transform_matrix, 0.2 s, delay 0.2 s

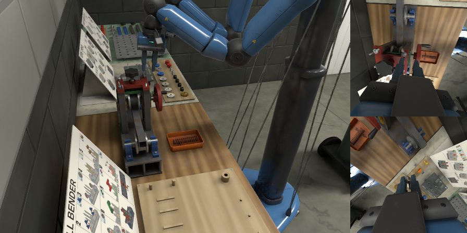R 466 -217 307, 26 0 -97, 81 -55 22, 15. L 549 -20 321, 11 -5 -99, -99 11 -12, 26. Base. Camera 692 954 758, -21 -80 -56, -97 24 1
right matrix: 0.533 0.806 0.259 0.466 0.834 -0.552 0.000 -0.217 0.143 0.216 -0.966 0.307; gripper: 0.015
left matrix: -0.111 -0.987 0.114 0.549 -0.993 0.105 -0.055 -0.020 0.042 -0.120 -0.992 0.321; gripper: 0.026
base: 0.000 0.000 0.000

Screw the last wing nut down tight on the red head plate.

right matrix: 0.361 0.894 0.263 0.475 0.921 -0.386 0.048 -0.120 0.145 0.225 -0.964 0.314; gripper: 0.000
left matrix: 0.245 -0.940 0.237 0.480 -0.957 -0.274 -0.100 0.059 0.159 -0.203 -0.966 0.316; gripper: 0.040
